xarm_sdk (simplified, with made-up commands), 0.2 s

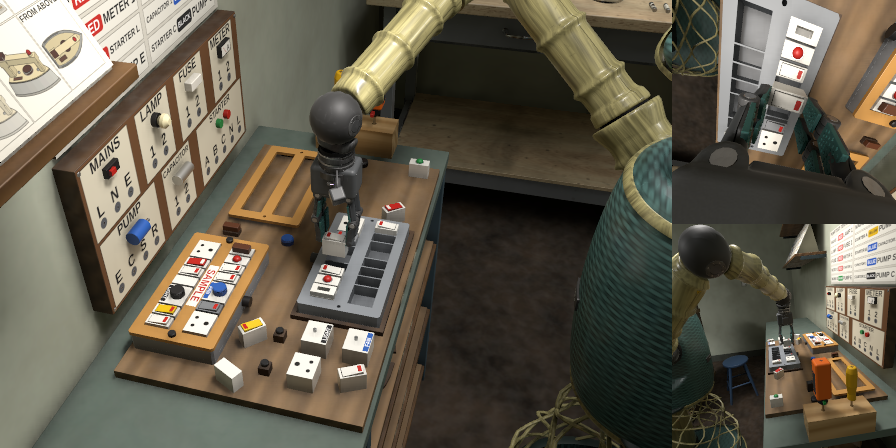R 636 4 130, 0 0 -100, 100 2 0, 43. Camera 329 1011 965, 23 -75 -62, -96 -29 -1
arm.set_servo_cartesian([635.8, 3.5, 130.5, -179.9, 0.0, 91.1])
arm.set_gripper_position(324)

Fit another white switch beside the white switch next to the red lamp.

arm.set_servo_cartesian([636.1, 4.6, 112.6, -179.9, -0.2, 91.1])
arm.set_gripper_position(227)
